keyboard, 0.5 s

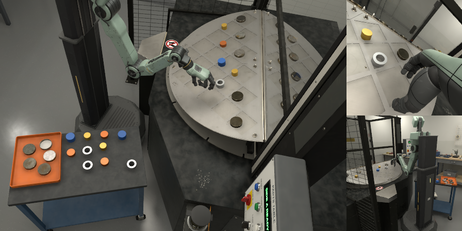R 295 1290 1148, 23 97 -6, 91 -23 -34, 69, tips 19 12 148, 31 100 150, 8 100 150, -13 49 79. Base. Camera 2292, 8 81 58, 100 -9 0

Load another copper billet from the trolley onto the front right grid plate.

> a108 f34 s77 i2 e11 j2
